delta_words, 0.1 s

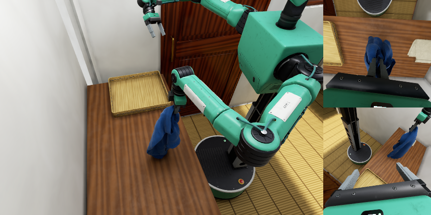R -15 565 1094, 40 74 -54, -49 -33 -81, 110. L 72 693 602, -7 100 0, 11 1 -99, 8. Base. Camera 1944, 1 75 67, 100 -1 0

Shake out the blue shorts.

R left 3 near 15 tipnear 5 cw 5 tipright 6 L left 10 up 23 away 1 tipleft 1 close 4
